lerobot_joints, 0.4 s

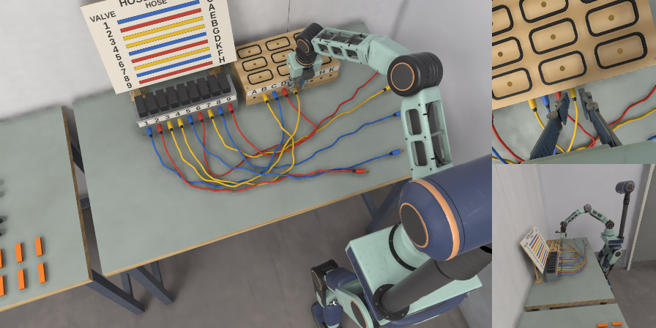R joints 10 50 28 76 -30 50 28, 679 76 79, 19 0 -98, -3 -100 -1, 26. Torso joints 380. Base. Camera -152 506 1295, 44 -12 -89, -33 -95 -3
{"j1.pos": 9.5, "j2.pos": 50.4, "j3.pos": 28.4, "j4.pos": 75.6, "j5.pos": -30.4, "j6.pos": 50.1, "j7.pos": 27.5, "grip.pos": 18, "t1.pos": 380.3, "forward.pos": 0.0, "left.pos": 0.0, "turn_left.pos": 0.0}

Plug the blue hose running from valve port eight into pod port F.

{"j1.pos": 12.5, "j2.pos": 39.7, "j3.pos": 22.4, "j4.pos": 86.2, "j5.pos": -25.9, "j6.pos": 49.2, "j7.pos": 43.6, "grip.pos": 18, "t1.pos": 380.2, "forward.pos": 0.0, "left.pos": 0.0, "turn_left.pos": 0.0}
